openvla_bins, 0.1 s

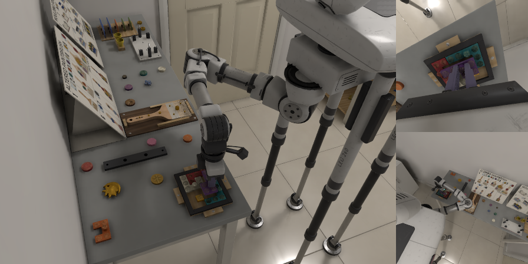R 40 150 1061, -2 71 70, 17 70 -70, 14. Base. Camera 904, 2 -71 -70

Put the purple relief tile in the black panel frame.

127 130 130 128 128 128 0 128 128 128
